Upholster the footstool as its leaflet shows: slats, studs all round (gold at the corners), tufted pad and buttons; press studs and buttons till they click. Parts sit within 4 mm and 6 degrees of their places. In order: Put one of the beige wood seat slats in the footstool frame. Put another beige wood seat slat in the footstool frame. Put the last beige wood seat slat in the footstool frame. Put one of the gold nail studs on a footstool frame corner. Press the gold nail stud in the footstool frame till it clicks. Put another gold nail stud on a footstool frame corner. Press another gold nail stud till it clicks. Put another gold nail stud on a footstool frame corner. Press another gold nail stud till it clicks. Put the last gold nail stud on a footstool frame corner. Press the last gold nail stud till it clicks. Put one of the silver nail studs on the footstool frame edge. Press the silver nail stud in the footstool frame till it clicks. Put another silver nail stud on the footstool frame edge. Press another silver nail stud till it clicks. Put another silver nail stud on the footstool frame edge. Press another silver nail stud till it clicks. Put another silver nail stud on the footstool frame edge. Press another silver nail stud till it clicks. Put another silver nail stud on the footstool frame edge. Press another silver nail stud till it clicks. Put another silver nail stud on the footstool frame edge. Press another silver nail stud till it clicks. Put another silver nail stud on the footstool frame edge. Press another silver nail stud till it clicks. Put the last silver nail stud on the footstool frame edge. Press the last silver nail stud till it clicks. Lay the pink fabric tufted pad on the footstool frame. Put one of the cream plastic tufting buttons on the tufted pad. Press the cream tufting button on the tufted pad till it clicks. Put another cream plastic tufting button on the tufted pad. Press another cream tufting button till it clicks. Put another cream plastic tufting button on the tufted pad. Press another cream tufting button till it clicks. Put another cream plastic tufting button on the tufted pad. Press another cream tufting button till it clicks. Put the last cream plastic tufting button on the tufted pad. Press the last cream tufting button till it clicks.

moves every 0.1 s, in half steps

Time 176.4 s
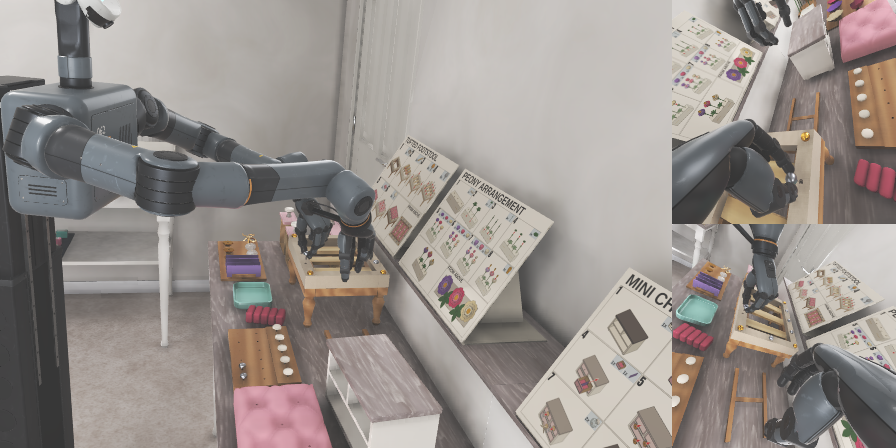C518 R519622555500600500531500595042t517517624i526576624m506576625r487540566e440563484 L496640622493599513422487561002t517468623i524442625m506455564r486457556e411586688

L499514498
L497514499
L498512501
L501512502
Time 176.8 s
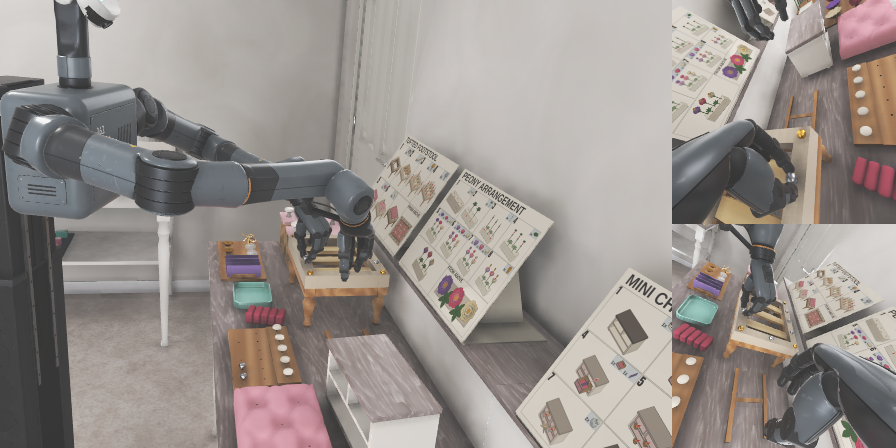C518 R519622555500600500531500595042t517517624i526576624m506576625r487540566e440563484 L495643622493599513422486561003t517468623i524442625m506455564r486457556e411588687

hold
hold
hold
hold
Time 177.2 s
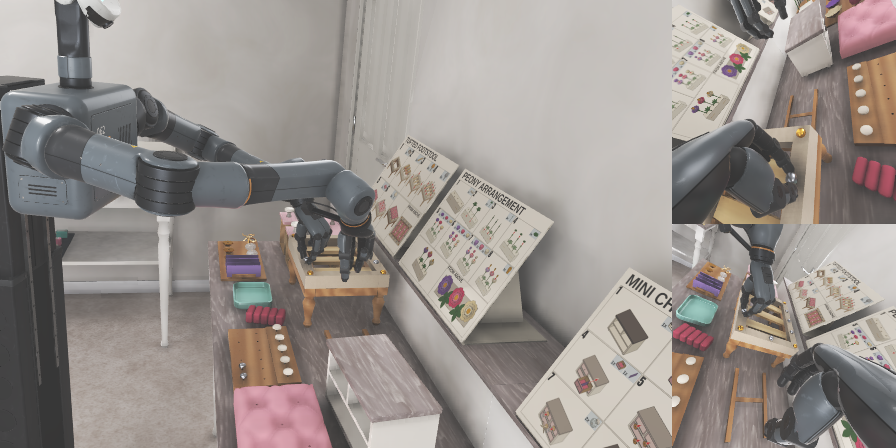C518 R519622555500600500531500595042t517517624i526576624m506576625r487540566e440563484 L496644622493599513422486561003t517468623i524442625m506455564r486457556e411588687

L499502498t501495499i500505498
Lt499500500i500501500
L500502500t500501500i500499500
L498498501t500501500i500498500
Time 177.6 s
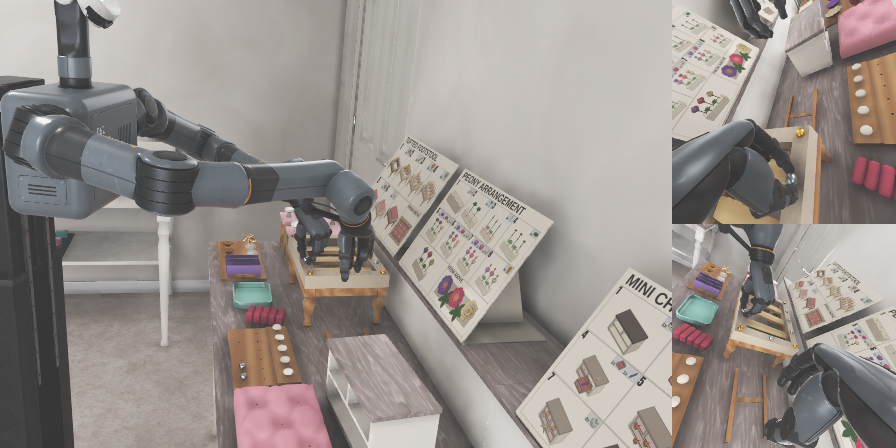C518 R519622555500600500531500595042t517517624i526576624m506576625r487540566e440563484 L496644622493599513422486561005t516470623i525441625m506455564r486457556e411588687

L498484501t501501500i500497500
L499472503t501502500i500497500
L490476512t501505500i501494500m500501504r500502504
L478492523t500504500m500501507r500503506
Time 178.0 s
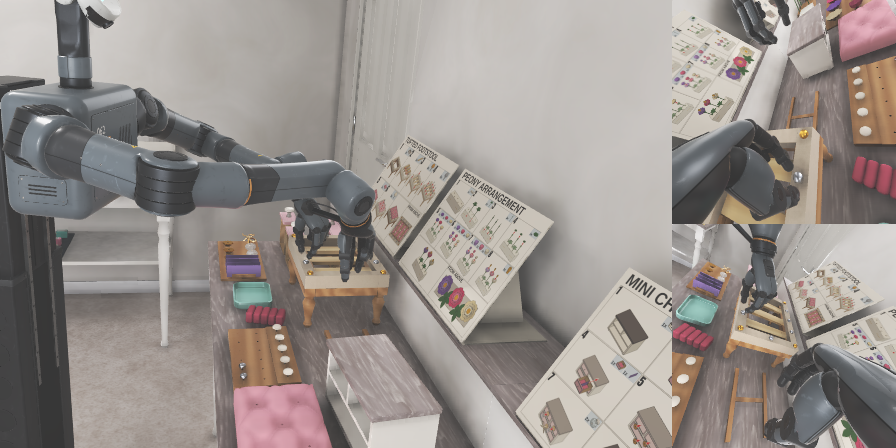C518 R519622555500600500531500595042t517517624i526576624m506576625r487540566e440563484 L494640624493599513422487561010t517473623i525436625m506456566r487458558e410586688

L478502523t500502500m500502507r500502507
L485508515m500500506r500501506
L494516506m500500505r500500504
L500522500m500499503
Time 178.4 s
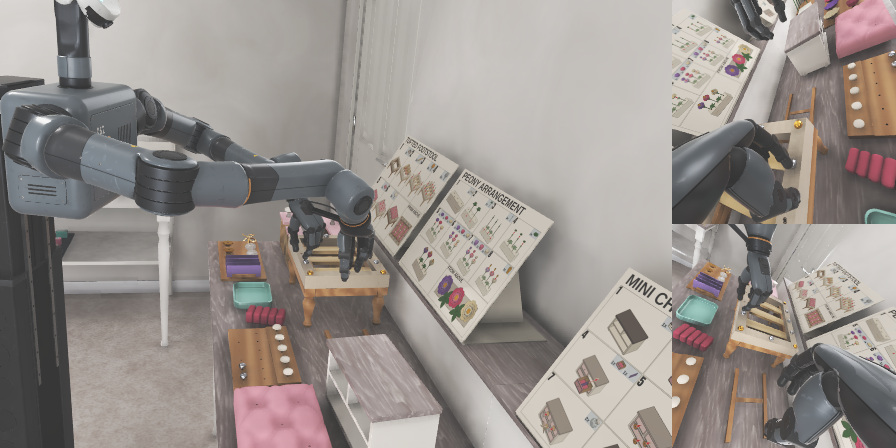C518 R519622555500600500531500595042t517517624i526576624m506576625r487540566e440563484 L491642626493599513422487561012t517474623i525435624m506457574r487460566e406584691

L502524499r500500501
L498526501i500497501m500500501r500500501
hold
L496520505i501492503
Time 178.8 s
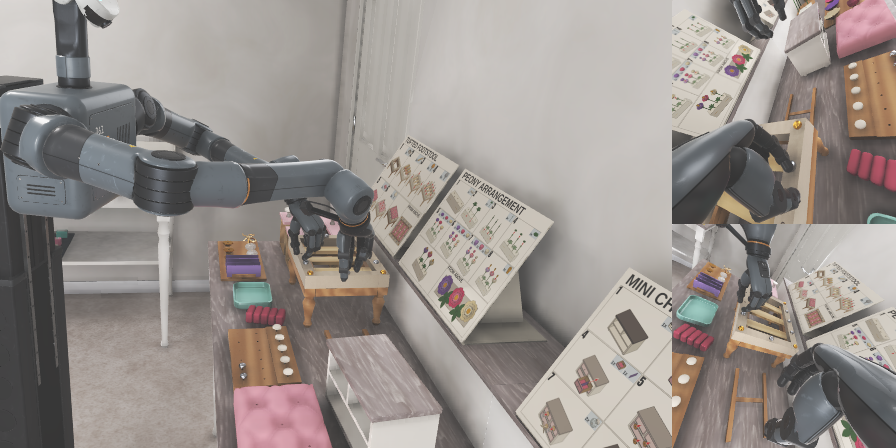C518 R519622555500600500531500595042t517517624i526576624m506576625r487540566e440563484 L492643626495599512422488561009t517474623i525440623m506457575r487460567e406586690

Li501490503
Li501489503
L496518505i501488503
L497502504i501486503
L496486500i501486503
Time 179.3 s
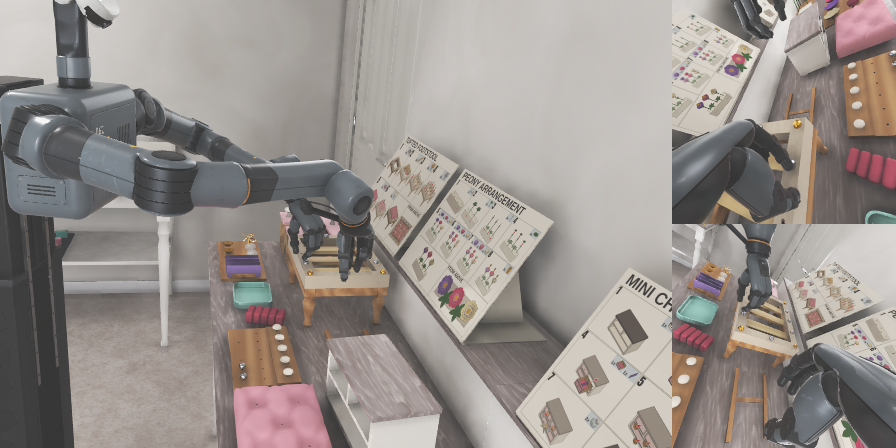C518 R519622555500600500531500595042t517517624i526576624m506576625r487540566e440563484 L491642626493599513422487561011t517474623i525435624m506457575r487460567e406585690

L491478471501502502500i501487503
L482480437499504498500i501491502
L471496411498506496500i500504499
L466516402500506496500i499508498
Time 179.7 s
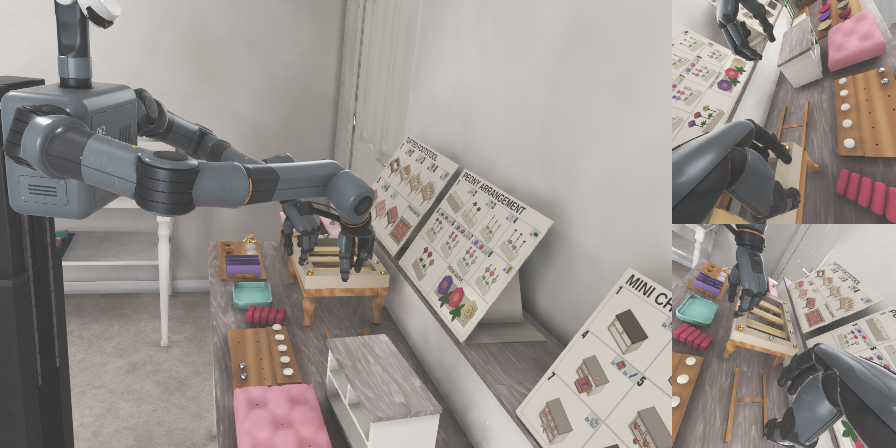C518 R519622555500600500531500595042t517517624i526576624m506576625r487540566e440563484 L487640612495599512424489564015t517474623i526427626m506457575r487460567e408588688

L467528400500506496500i499508498
L467532400497506495500
L466536402497506495500
L467540404497506495500
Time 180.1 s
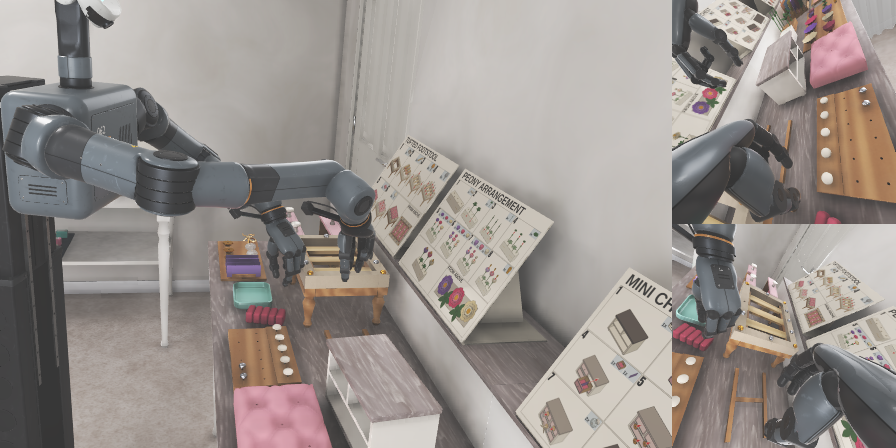C518 R519622555500600500531500595042t517517624i526576624m506576625r487540566e440563484 L480648591499599511426492567013t517474623i525433625m506457575r487460567e413600678

L467542404497506495500
L467542404497506495500
L467544404495508496500e513542439
L468544406495508496500
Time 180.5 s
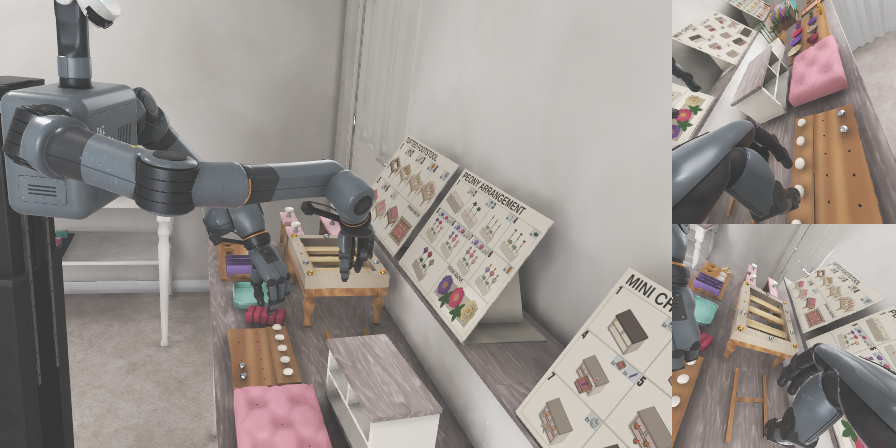C518 R519622555500600500531500595042t517517624i526576624m506576625r487540566e440563484 L474657570503600509429495571013t517474623i525433625m506457575r487460567e416611665

L468542406497506495500
L467542404497506495500
L469542408497506495500
L473538419498506496500
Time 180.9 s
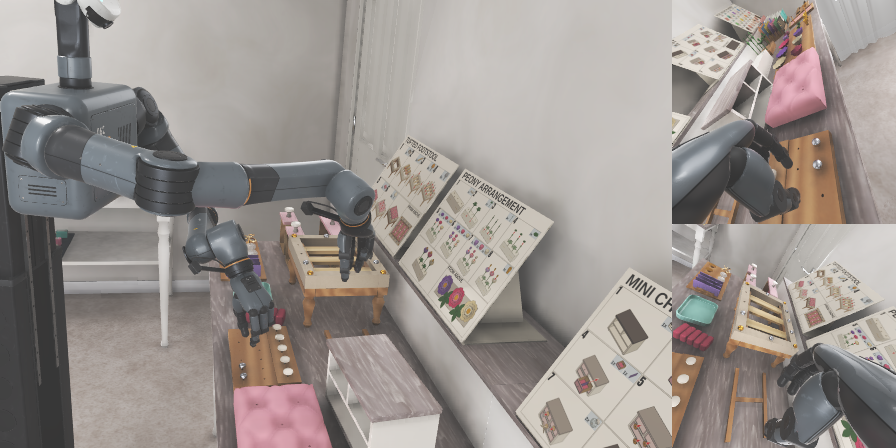C518 R519622555500600500531500595042t517517624i526576624m506576625r487540566e440563484 L468666550506599508432499574013t517474623i525433625m506457575r487460567e416619650

L481536447
L490532473497502499500
L496520493
hold
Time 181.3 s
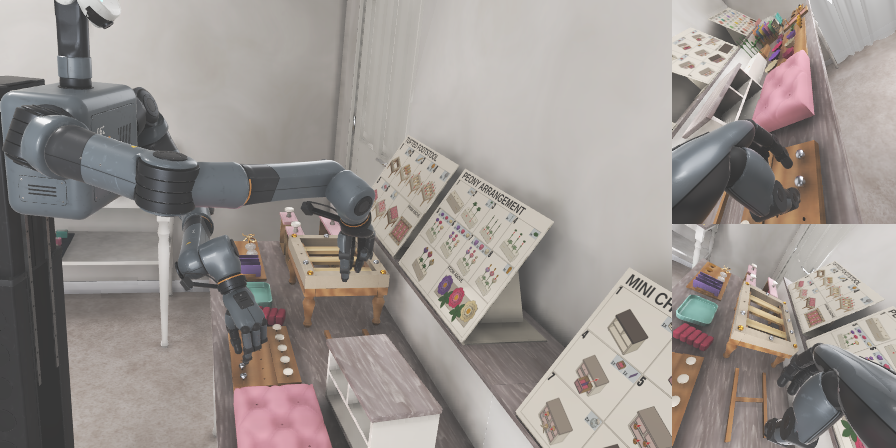C518 R519622555500600500531500595042t517517624i526576624m506576625r487540566e440563484 L466672544507600507434500575013t517474623i525433625m506457575r487460567e416622644

hold
L500500500
L500502500
L502510499
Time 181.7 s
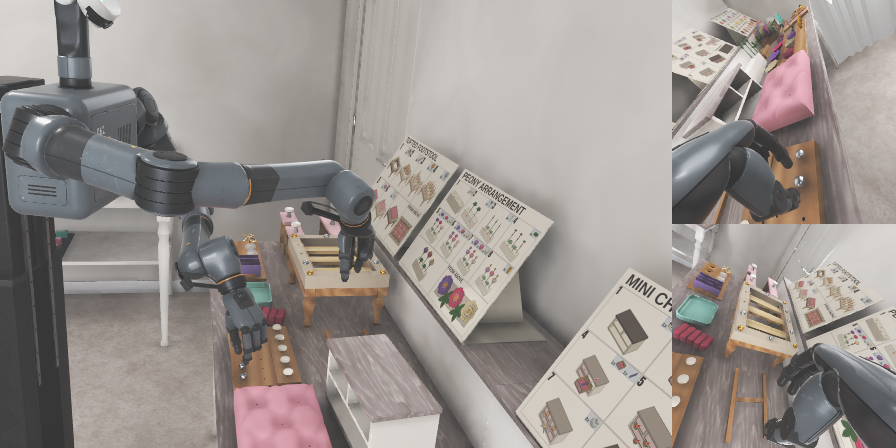C518 R519622555500600500531500595042t517517624i526576624m506576625r487540566e440563484 L466672544507600507433500575013t517474623i525433625m506457575r487460567e415622644

L503518501
L501524502
L500524500
L500518500
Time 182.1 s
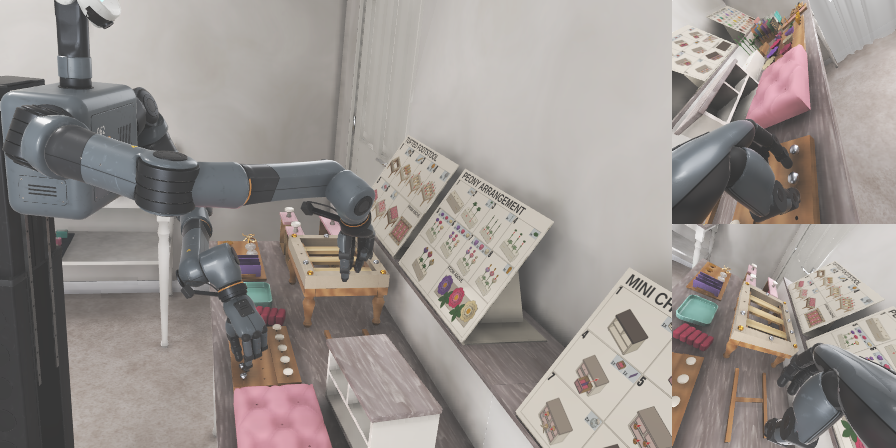C518 R519622555500600500531500595042t517517624i526576624m506576625r487540566e440563484 L466677544507600507433500575013t517474623i525433625m506457575r487460567e415622643

L500512500e501498502
Le503498501
hold
hold
Lt500497500i500504500
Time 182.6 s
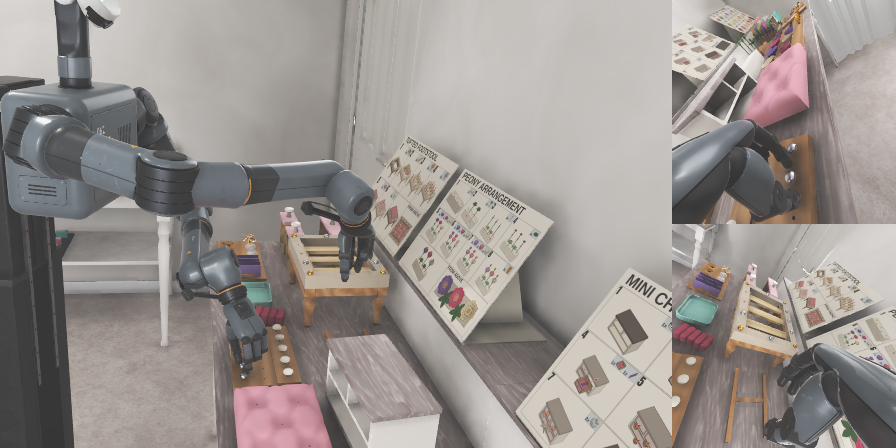C518 R519622555500600500531500595042t517517624i526576624m506576625r487540566e440563484 L466678544507600507434500575012t517474623i525433625m506457575r487460567e415622643

hold
Li500504500
Lt500497500i500504500
Lt500497500i500504500
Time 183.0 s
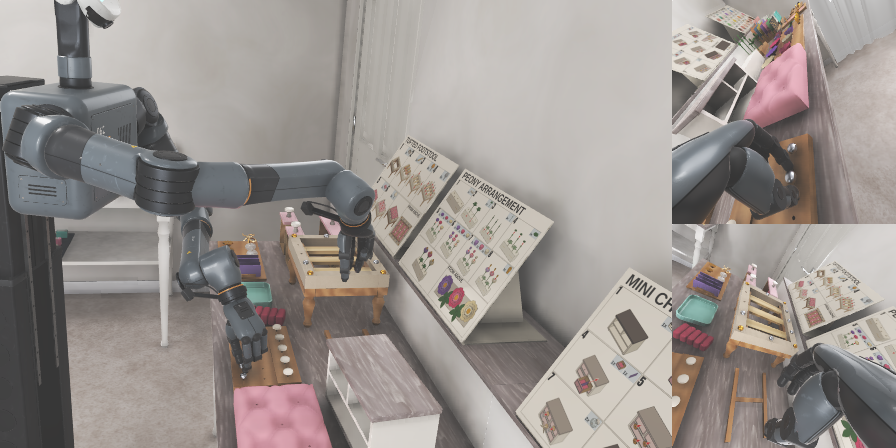C518 R519622555500600500531500595042t517517624i526576624m506576625r487540566e440563484 L466678544507600507433500575006t517470623i525438625m506457575r487460567e415622643

Lt500496500i500504500
Lt500496500i500504500
Lt499500500i500501500
Lt500497499i500504498m500500499r500500499
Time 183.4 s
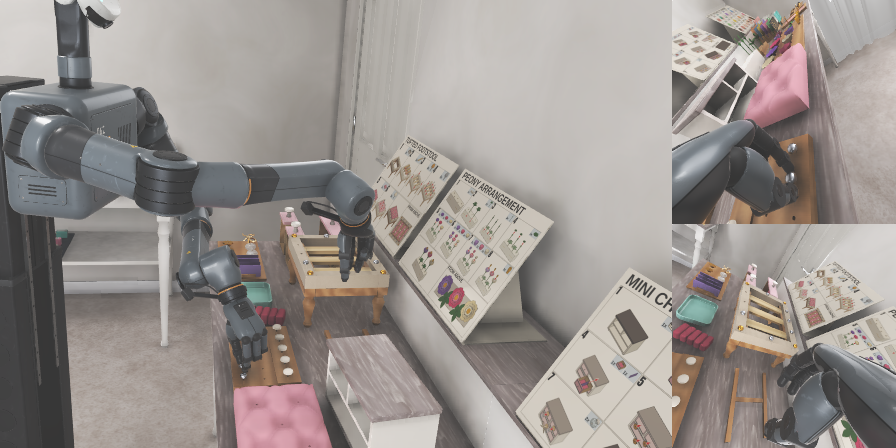C518 R519622555500600500531500595042t517517624i526576624m506576625r487540566e440563484 L466678544507600507433500575004t517469624i525440625m506457575r487460567e415622643

Lt501493498i500508497m500500497r500500497
Lt501490497i499510496
Lm500500497r500500497
L498490501m500500497r500500497
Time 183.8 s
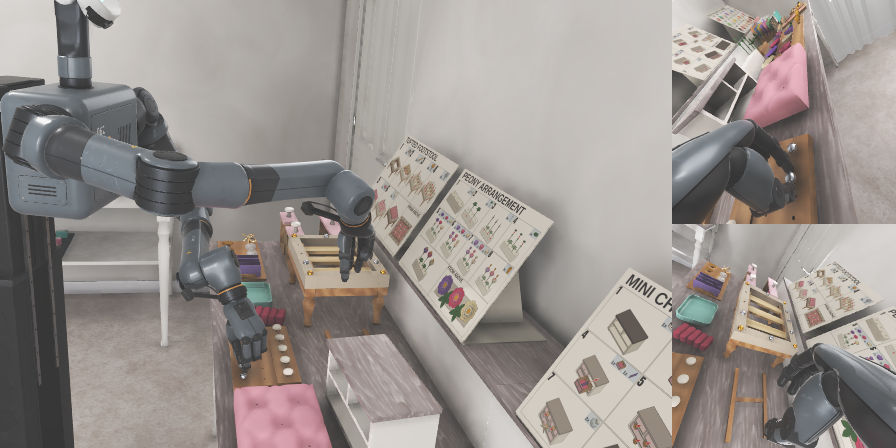C518 R519622555500600500531500595042t517517624i526576624m506576625r487540566e440563484 L466678544507600507433500575001t516467623i525441624m506457571r487460563e415622643

L498472501t502491498m500500497r500500497
L502456512t503492498m500500497r500500497
L510446536500498500500m500500497r500500497
L518446560500496500500
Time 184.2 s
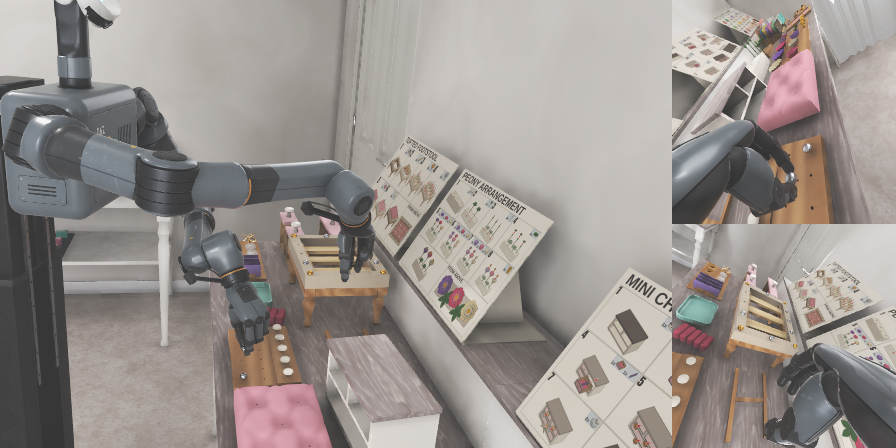C518 R519622555500600500531500595042t517517624i526576624m506576625r487540566e440563484 L467668549507600507433500574002t516467623i525442624m506456568r487459559e416621647

L523452583500494500500m500500497r500499498
L525458595500494500500e495464580
L528460600500496500500
L528458600500496500500m500499498r500499499
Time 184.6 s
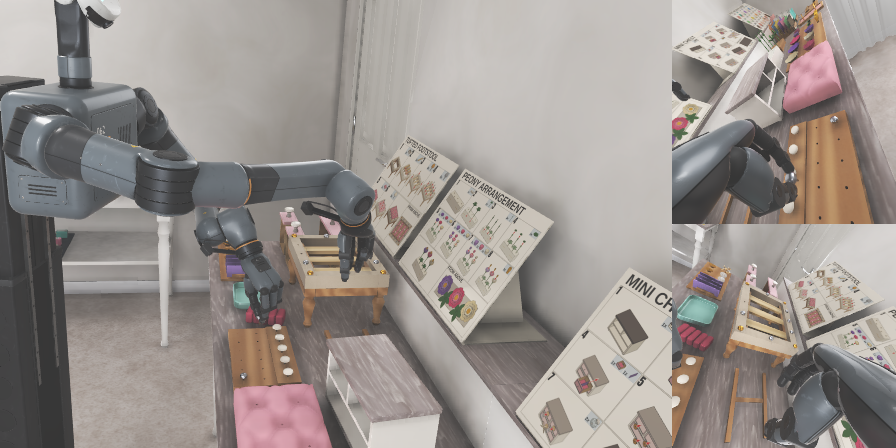C518 R519622555500600500531500595042t517517624i526576624m506576625r487540566e440563484 L473659570508600506430501571002t516467623i525442624m506456565r487459558e414614663

L527458599501494502500
L527460599503494501500
L528460600502494499500
L526460601500494500500
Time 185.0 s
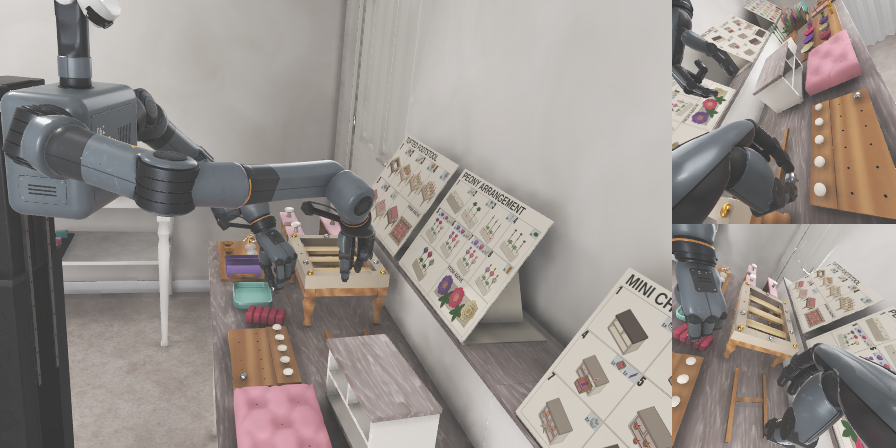C518 R519622555500600500531500595042t517517624i526576624m506576625r487540566e440563484 L479650591508599507427501568002t516467623i525442624m506455564r487458557e409602679

L526460600500494500500
L528458600500494500500
L528460600501494502500
L528460600501494502500
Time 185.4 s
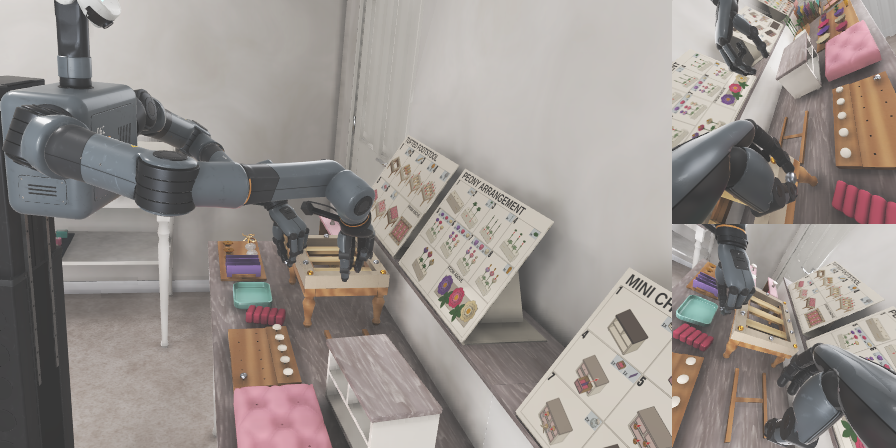C518 R519622555500600500531500595042t517517624i526576624m506576625r487540566e440563484 L484642610507600507425501566002t516467623i525442624m506455564r487458557e403587691

L529462602500494500500
L528470600500494500500e476412528
L526478597
L522492579500496500500
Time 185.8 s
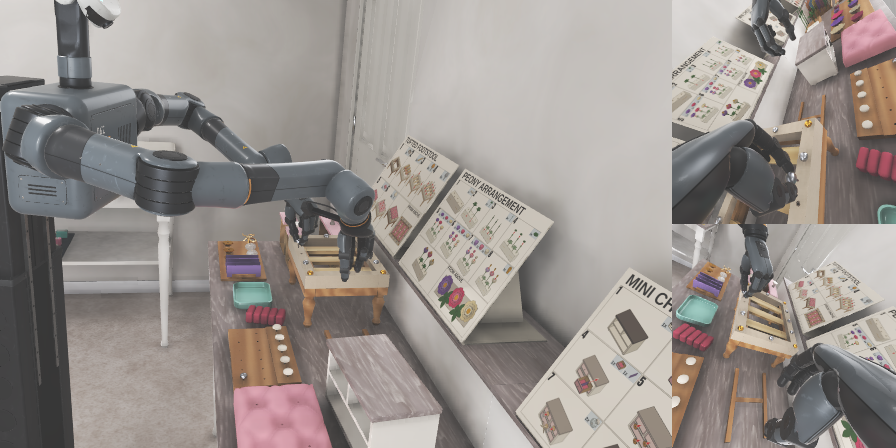C518 R519622555500600500531500595042t517517624i526576624m506576625r487540566e440563484 L490635634507600507422501563002t516467623i525442624m506455564r487458557e398568697

L513508550
L507514526503498501500
L503510510503498501500
L501502502
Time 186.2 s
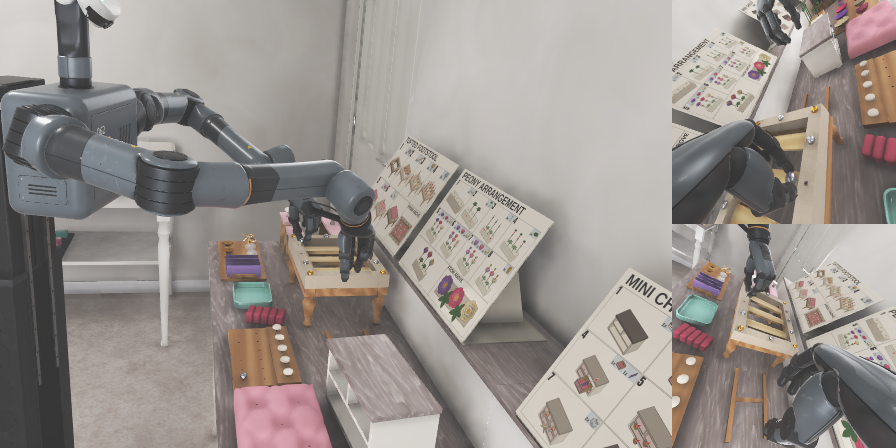C518 R519622555500600500531500595042t517517624i526576624m506576625r487540566e440563484 L491637639506600508421500562002t516467623i525442624m506455564r487458557e397566698

hold
hold
L500508496506500503500t503491497i499509497r500499499
L503516494513500507500
L503518494510500506500
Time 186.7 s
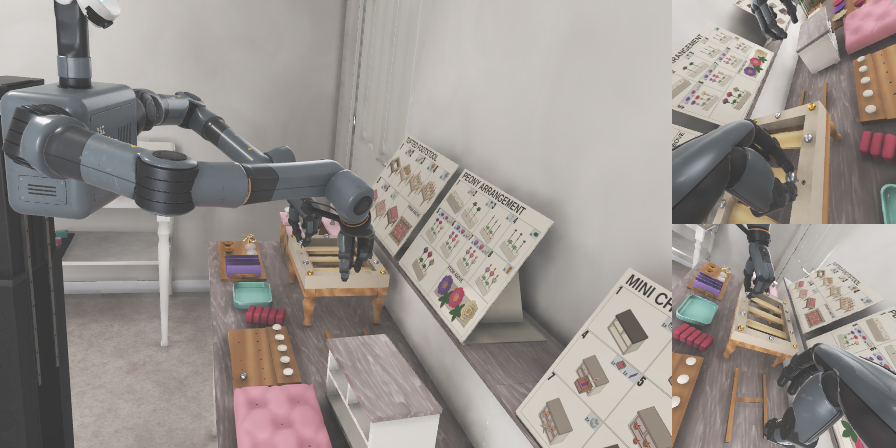C518 R519622555500600500531500595042t517517624i526576624m506576625r487540566e440563484 L491638639504599511421497561002t517467623i525441624m506455564r486457557e399569697

L503516496
L500516500
L498514501
L498512501
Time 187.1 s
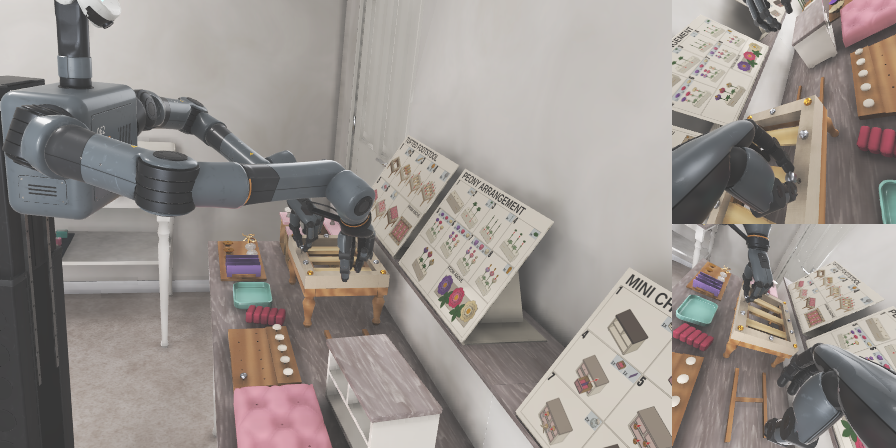C518 R519622555500600500531500595042t517517624i526576624m506576625r487540566e440563484 L492642638502599514421493561002t517467623i525441624m506455564r486457556e400572696

L500510500
L500506500
hold
hold
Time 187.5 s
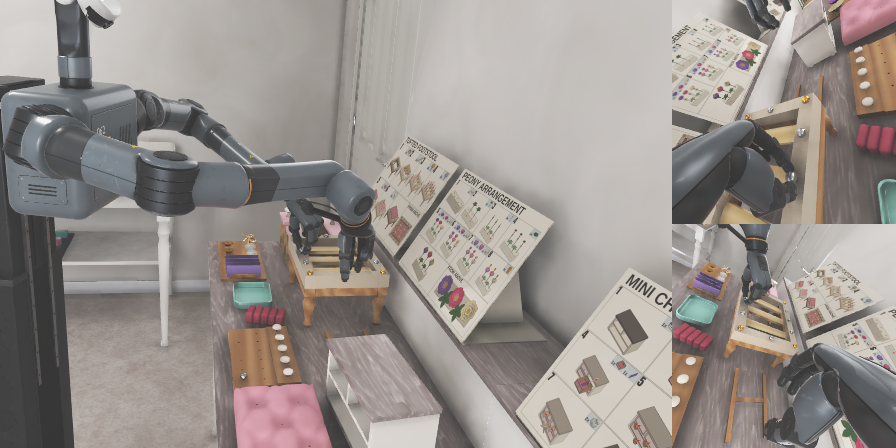C518 R519622555500600500531500595042t517517624i526576624m506576625r487540566e440563484 L492644639502599514421493561002t517467623i525441624m506455564r486457556e400572696

hold
L500502500t501496499i499505498
L500504500t500501500i500501500
Li500499500
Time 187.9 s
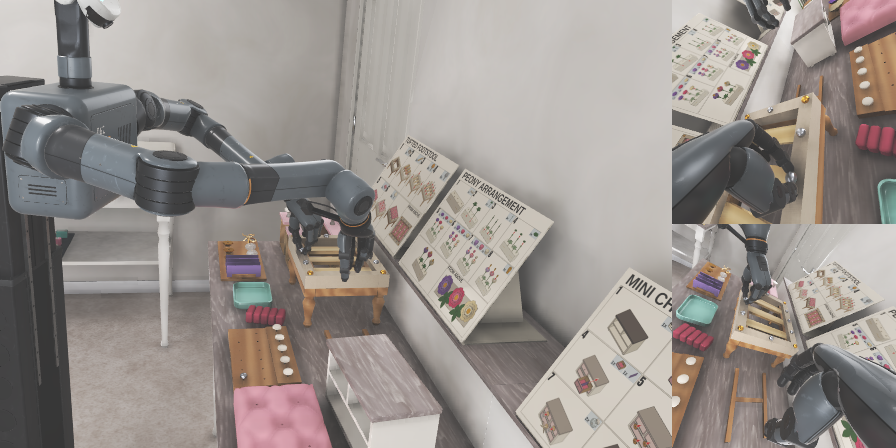C518 R519622555500600500531500595042t517517624i526576624m506576625r487540566e440563484 L492644639503599514421493561003t517468623i525441624m506455564r486457556e400573696

L500498500t500501500i500498500
L500484500t500501500i500497500
L498472501t500502500i500497500
L488478511t500503500i500495500m500500502r500501502
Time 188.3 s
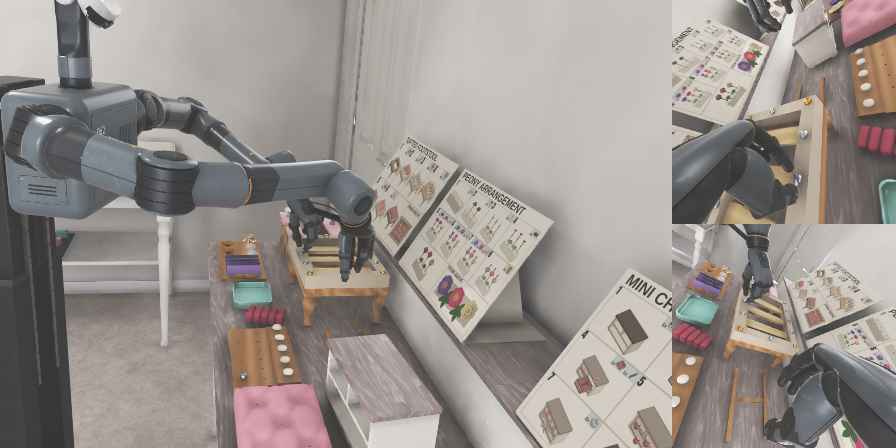C518 R519622555500600500531500595042t517517624i526576624m506576625r487540566e440563484 L492642639503599514421493561005t517469623i525439624m506455564r486457556e400570696

L477492521t500503500m500501506r500501505
L478502523t500503500m500500506r500501505
L487506514i500498500m500500506r500501505
L494516506t500502501m500500506r500501505
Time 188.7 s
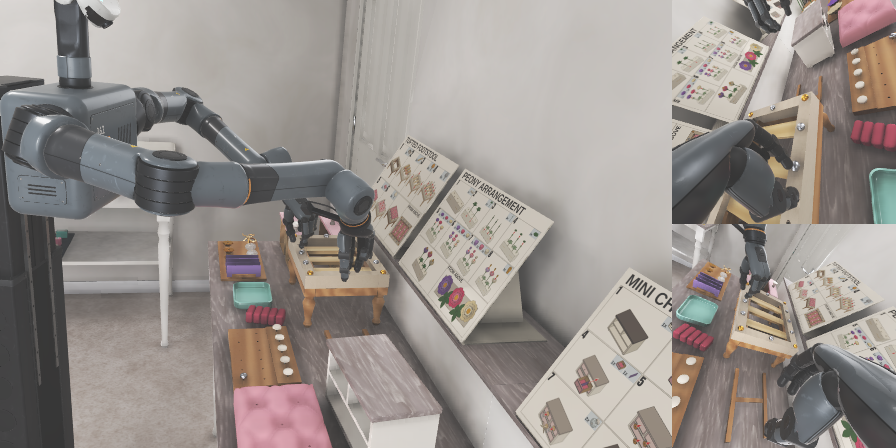C518 R519622555500600500531500595042t517517624i526576624m506576625r487540566e440563484 L488641643503599514421494561011t516473623i525434625m506456570r487458562e396565698

L498524501r500501504
L500526500r500501503
L496526502
L496526505i500495503
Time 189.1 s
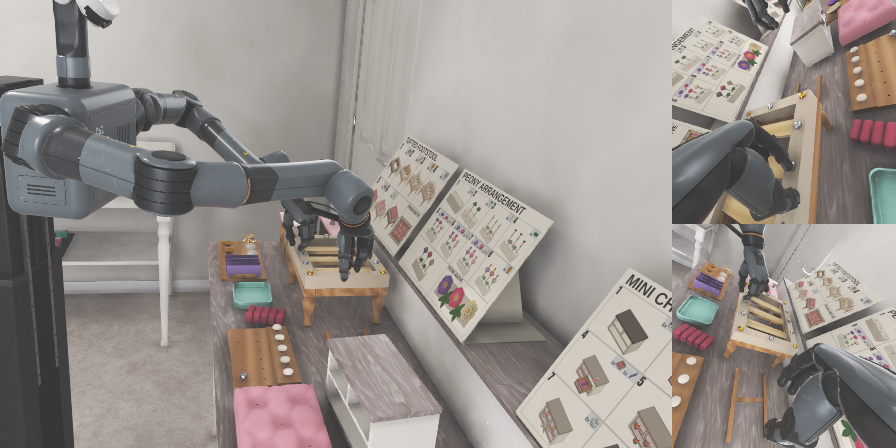C518 R519622554500600500531500595042t517517624i526576624m506576625r487540566e440563484 L488643642504599514421495561010t516474624i525439623m506456574r487460566e396567698

Li501493503
Li501491504
Li501489503
L497518506i501487504
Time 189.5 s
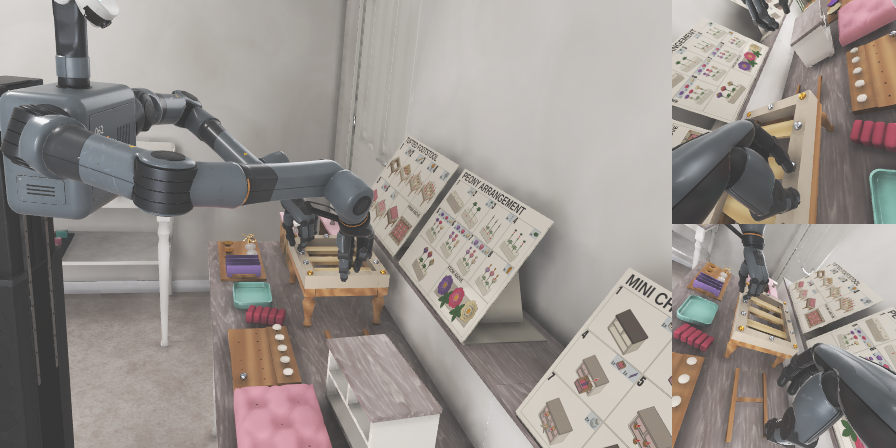C518 R519622554500600500531500595042t517517624i526576624m506576625r487540566e440563484 L488643642504599513421495562010t516474624i525440623m506456574r487460566e396567698

L498504505i501486504
L497488499i501485503
L496480471501502502500i501486502
L491480437500504500500i501490501
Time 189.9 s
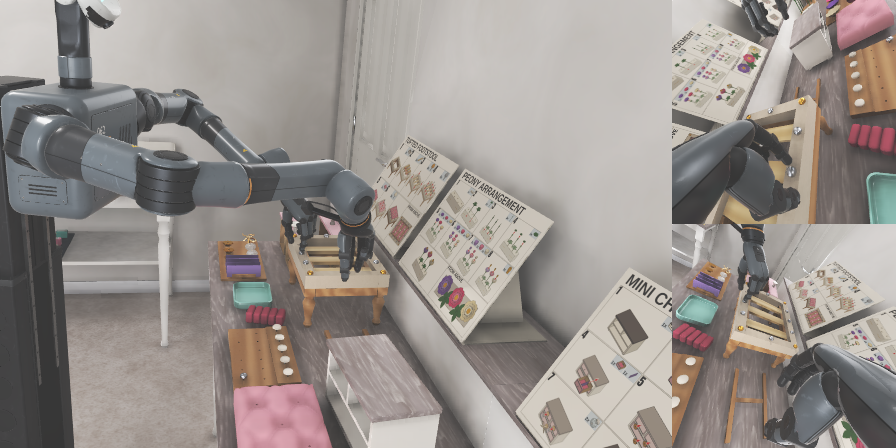C518 R519622555500600500531500595042t517517624i526576624m506576625r487540566e440563484 L487640638503599513422494562017t516474624i526425627m506456574r487460566e396566698

L485496413500504500500i500503499
L481512399499504498500i499508499
L479520396497506499500r500500501
L480522398497506499500i500505499
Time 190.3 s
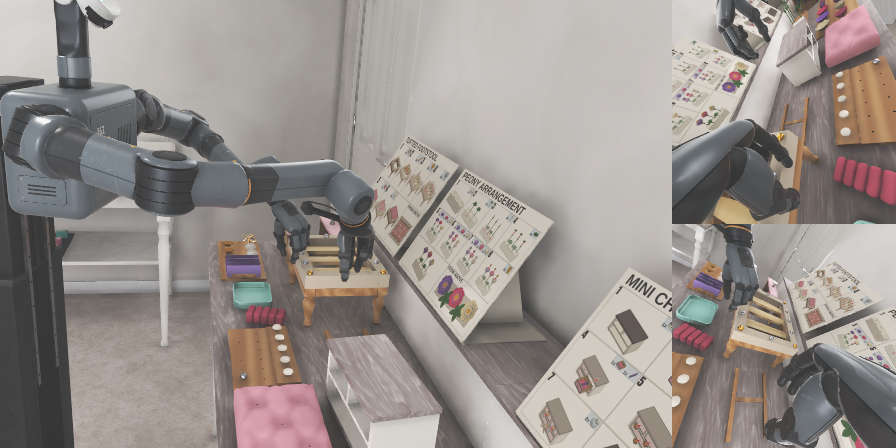C518 R519622555500600500531500595042t517517624i526576624m506576625r487540566e440563484 L483643617504599512424495565014t516474624i525432626m506456574r487460567e401580694

L481524395i500502499
L480524393499504498500
L480526393499506498500
L480526398497506499500
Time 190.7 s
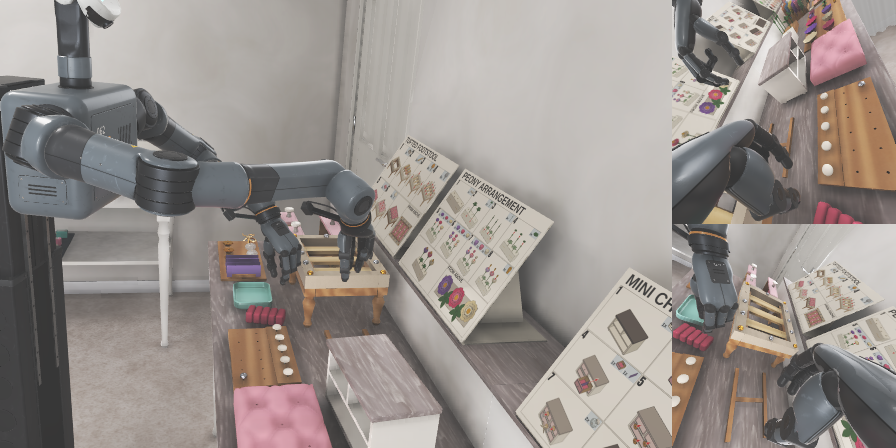C518 R519622555500600500531500595042t517517624i526576624m506576625r487540566e440563484 L479648594505599511426496567013t516474624i525433625m506456574r487460567e409597683

L481528399497506499500
L480530398496506497500
L480532398e527548431
L480534398497504499500
